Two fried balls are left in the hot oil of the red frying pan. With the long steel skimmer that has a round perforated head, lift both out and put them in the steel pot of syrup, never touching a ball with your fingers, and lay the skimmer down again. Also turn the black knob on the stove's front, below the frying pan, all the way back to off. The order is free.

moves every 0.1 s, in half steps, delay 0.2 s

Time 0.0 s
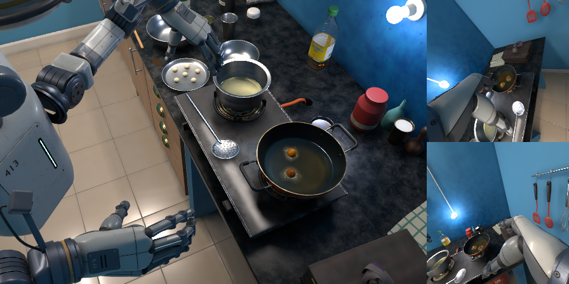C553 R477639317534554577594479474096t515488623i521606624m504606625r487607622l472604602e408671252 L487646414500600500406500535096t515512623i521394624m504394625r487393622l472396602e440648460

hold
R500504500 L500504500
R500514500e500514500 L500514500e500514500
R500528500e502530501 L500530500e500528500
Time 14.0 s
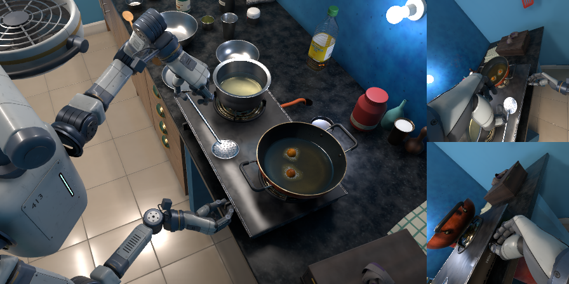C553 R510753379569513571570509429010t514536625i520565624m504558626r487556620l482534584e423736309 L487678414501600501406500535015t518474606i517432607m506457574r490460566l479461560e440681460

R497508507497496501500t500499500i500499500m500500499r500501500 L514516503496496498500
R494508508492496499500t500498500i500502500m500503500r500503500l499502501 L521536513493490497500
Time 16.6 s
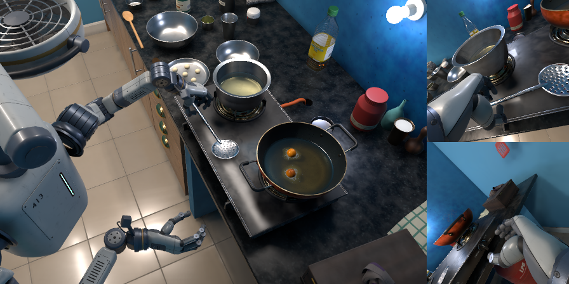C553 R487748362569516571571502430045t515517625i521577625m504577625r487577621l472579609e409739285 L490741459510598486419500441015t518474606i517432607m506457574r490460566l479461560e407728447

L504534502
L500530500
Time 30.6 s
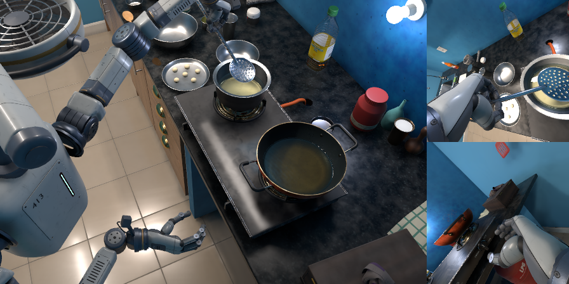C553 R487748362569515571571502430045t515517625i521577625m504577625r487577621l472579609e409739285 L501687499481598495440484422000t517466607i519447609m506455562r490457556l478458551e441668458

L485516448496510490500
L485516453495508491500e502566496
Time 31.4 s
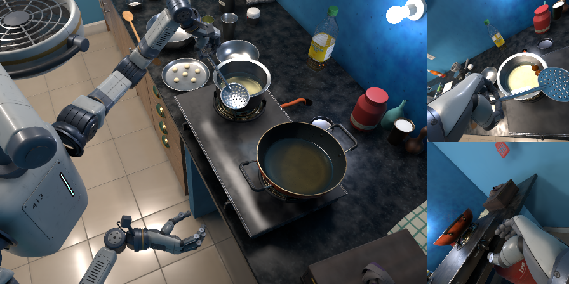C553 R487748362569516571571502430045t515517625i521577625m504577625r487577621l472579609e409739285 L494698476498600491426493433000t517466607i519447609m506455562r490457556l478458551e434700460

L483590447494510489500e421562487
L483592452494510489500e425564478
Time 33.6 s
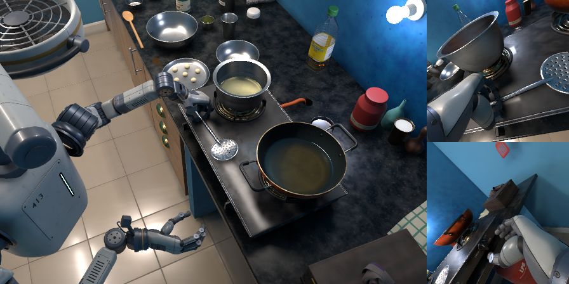C553 R487748362569515571571502430045t515517625i521577625m504577625r487577621l472579609e409739285 L491749460510598486419500442003t517467607i520445609m506455562r490457556l478458551e404730445

Lt500509500i498486499m500502507r500501503l500501503
Lt501503500i498491500m500501508r500502507l501502506
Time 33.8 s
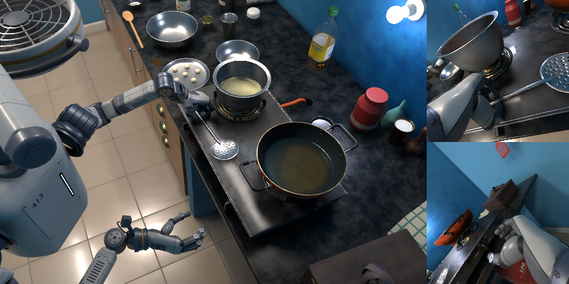C553 R487748362569516571571502430045t515517625i521577625m504577625r487577621l472579609e409739285 L491749460510598486419500442007t516470607i519442608m506455562r490457556l478458551e404730445

Lt501498500i498499500m500500507r500500504l500501503
L500494500i499501500m500500505r500500504
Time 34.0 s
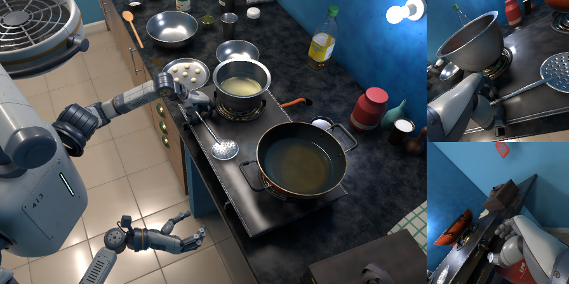C553 R487748362569515571571502430045t515517625i521577625m504577625r487577621l472579609e409739285 L491749460510598486419500442018t516477607i518432608m506456568r490458559l478459554e404730445

L500488500r500500502l500500502
L497474501r500500502
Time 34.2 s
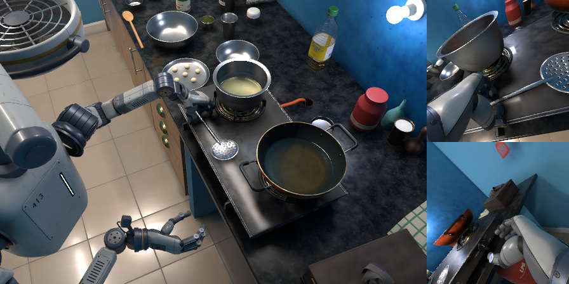C553 R487748362569515571571502430045t515517625i521577625m504577625r487577621l472579609e409739285 L491749460510598486419500442016t517475607i517432608m506456573r490459563l478460556e404730445

L495458502r500500502
L492438503r500500502l501500502
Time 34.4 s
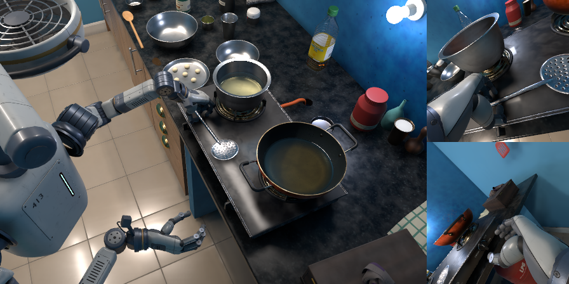C553 R487748362569515571571502430045t515517625i521577625m504577625r487577621l472579609e409739285 L491747460510598486419500442015t517474607i517432608m506457574r490459564l478460557e405729445

L487422505r500501501
L480414511r500501501e518468529
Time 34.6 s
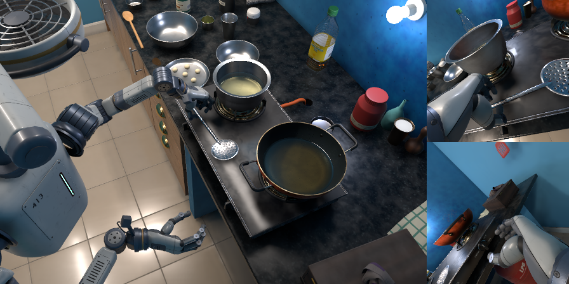C553 R487748362569515571571502430045t515517625i521577625m504577625r487577621l472579609e409739285 L490742460510598486419500442015t517474607i517432608m506457574r490459565l478460558e405728446

L476406516e522462531
L474406522e524458531
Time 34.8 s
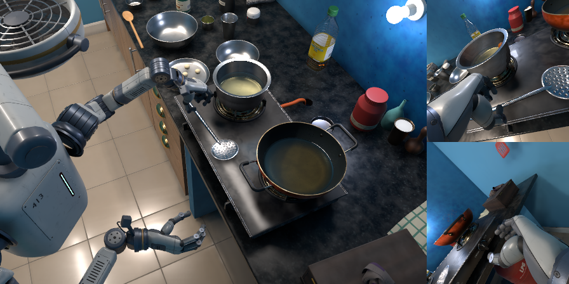C553 R487748362569515571571502430045t515517625i521577625m504577625r487577621l472579609e409739285 L489733461510598486419501442015t517474607i517432608m506457574r490459566l479461559e407726449

L472408525e513446536
L474416526e498438536
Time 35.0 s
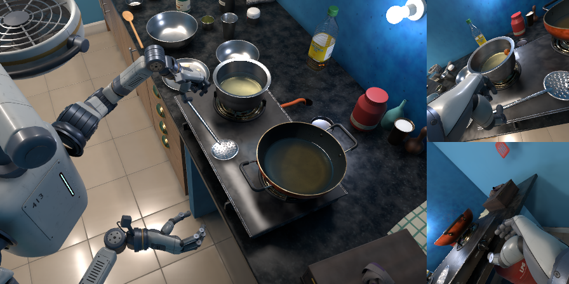C553 R487748362569515571571502430045t515517625i521577625m504577625r487577621l472579609e409739285 L486722463511598486419501442015t517474607i517432608m506457574r490460566l479461559e410722452

L479424524e496438531
L487448516e499456519
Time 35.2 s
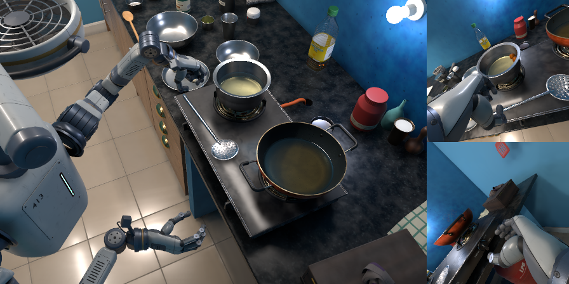C553 R487748362569515571571502430045t515517625i521577625m504577625r487577621l472579609e409739285 L482710466510598486418500442015t517474607i517432608m506457574r490460566l479461559e411713458

L492470510e500474511
L496488505e500488504
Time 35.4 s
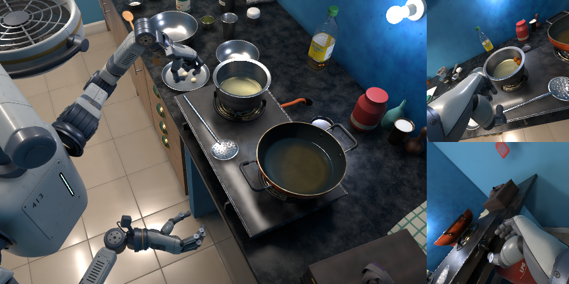C553 R487748362569515571571502430045t515517625i521577625m504577625r487577621l472579609e409739285 L480704468510598486418500442015t517474607i517432608m506457574r490460566l479461559e411708460

hold
L500500500
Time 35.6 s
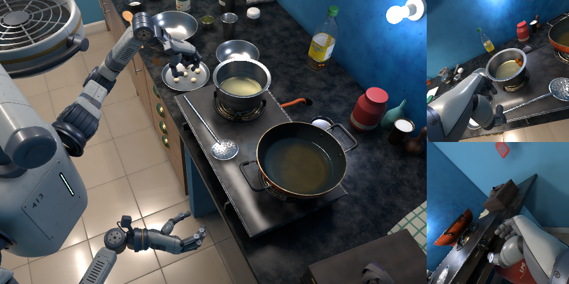C553 R487748362569516571571502430045t515517625i521577625m504577625r487577621l472579609e409739285 L480703468510599486418500442015t517474607i517432608m506457574r490460566l479461559e411707461

hold
hold
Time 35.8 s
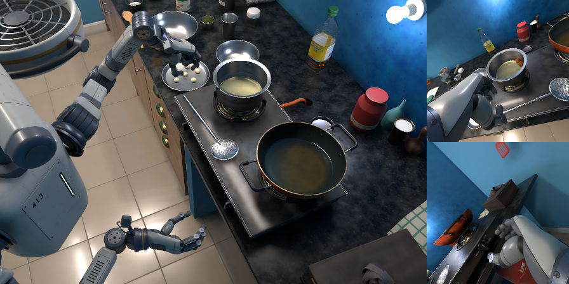C553 R487748362569515571571502430045t515517625i521577625m504577625r487577621l472579609e409739285 L480703468510599486418500442015t517474607i517432608m506457574r490460566l479461559e411706461

hold
hold
